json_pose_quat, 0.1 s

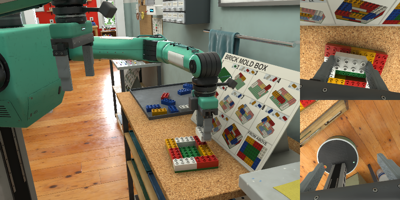R 382 -241 306, 0 0 -100, 0 -100 0, 110. L 663 -21 77, -1 0 -100, 29 -96 0, 62. Base. Camera 649 -786 451, -18 92 -33, 98 18 -5
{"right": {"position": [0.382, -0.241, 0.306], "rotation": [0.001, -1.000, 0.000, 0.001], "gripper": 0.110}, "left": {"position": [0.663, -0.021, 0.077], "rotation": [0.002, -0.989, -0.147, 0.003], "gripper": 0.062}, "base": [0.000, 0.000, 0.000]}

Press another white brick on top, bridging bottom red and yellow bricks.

{"right": {"rotation": [0.000, -1.000, 0.000, 0.001]}, "left": {"position": [0.663, -0.021, 0.065], "rotation": [-0.002, -0.989, -0.151, 0.003], "gripper": 0.053}}
